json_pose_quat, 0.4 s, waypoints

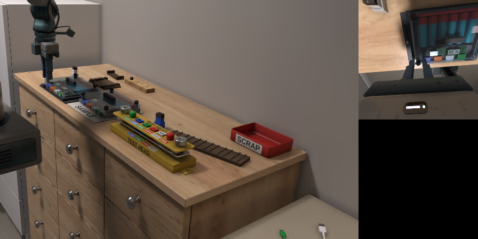R 416 362 946, 0 0 -100, -7 -100 0, 22. Base. Camera -175 -922 1336, 65 67 -36, 74 -67 7
{"arm": {"position": [0.416, 0.362, 0.946], "rotation": [0.002, -0.999, 0.035, -0.001], "gripper": 0.022}, "base": [0.000, 0.000, 0.000]}

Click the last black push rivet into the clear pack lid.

{"arm": {"position": [0.420, 0.361, 0.974], "rotation": [0.001, -0.999, 0.035, -0.001]}, "base": [0.000, 0.000, 0.001]}
